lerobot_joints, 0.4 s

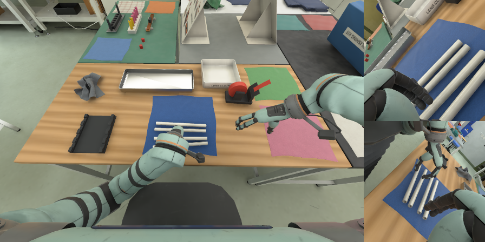R joints 22 84 -16 132 124 -71 -16, 339 -238 952, 0 0 -100, 17 98 0, 81, tips 13 -10 103, 18 89 104, 3 90 105. L joints 22 4 -50 131 43 -150 107, 330 10 867, -1 0 -100, -100 3 1, 25, tips 13 -22 104, 18 -57 105, 4 -61 106. Torso joints 239. Base. Head 0 52. Camera 133 -2 1348, 51 0 -86, 0 -100 0
{"right_j1.pos": 21.5, "right_j2.pos": 84.0, "right_j3.pos": -15.6, "right_j4.pos": 131.9, "right_j5.pos": 124.3, "right_j6.pos": -71.1, "right_j7.pos": -15.9, "right_grip.pos": 100, "right_thumb_x.pos": 12.7, "right_thumb_y.pos": -10.4, "right_thumb_z.pos": 103.3, "right_index_x.pos": 17.8, "right_index_y.pos": 89.0, "right_index_z.pos": 104.3, "right_middle_x.pos": 3.4, "right_middle_y.pos": 89.7, "right_middle_z.pos": 105.3, "left_j1.pos": 21.6, "left_j2.pos": 3.9, "left_j3.pos": -50.1, "left_j4.pos": 130.8, "left_j5.pos": 43.2, "left_j6.pos": -149.7, "left_j7.pos": 106.8, "left_grip.pos": 30, "left_thumb_x.pos": 13.2, "left_thumb_y.pos": -21.7, "left_thumb_z.pos": 104.4, "left_index_x.pos": 17.9, "left_index_y.pos": -57.1, "left_index_z.pos": 105.3, "left_middle_x.pos": 3.9, "left_middle_y.pos": -60.5, "left_middle_z.pos": 106.0, "t1.pos": 239.0, "forward.pos": 0.0, "left.pos": 0.0, "turn_left.pos": 0.0, "pan.pos": 0.0, "tilt.pos": 51.6}

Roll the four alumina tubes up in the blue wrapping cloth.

{"right_j1.pos": 21.5, "right_j2.pos": 83.9, "right_j3.pos": -15.7, "right_j4.pos": 131.8, "right_j5.pos": 124.2, "right_j6.pos": -71.1, "right_j7.pos": -15.9, "right_grip.pos": 100, "right_thumb_x.pos": 12.6, "right_thumb_y.pos": -10.3, "right_thumb_z.pos": 103.3, "right_index_x.pos": 17.8, "right_index_y.pos": 89.0, "right_index_z.pos": 104.3, "right_middle_x.pos": 3.4, "right_middle_y.pos": 89.6, "right_middle_z.pos": 105.3, "left_j1.pos": 24.0, "left_j2.pos": 11.4, "left_j3.pos": -45.2, "left_j4.pos": 137.4, "left_j5.pos": 53.8, "left_j6.pos": -144.7, "left_j7.pos": 95.5, "left_grip.pos": 30, "left_thumb_x.pos": 12.8, "left_thumb_y.pos": -21.5, "left_thumb_z.pos": 104.4, "left_index_x.pos": 17.9, "left_index_y.pos": -57.5, "left_index_z.pos": 105.3, "left_middle_x.pos": 3.1, "left_middle_y.pos": -57.9, "left_middle_z.pos": 105.1, "t1.pos": 239.3, "forward.pos": -0.1, "left.pos": -0.1, "turn_left.pos": 0.0, "pan.pos": 0.0, "tilt.pos": 51.5}
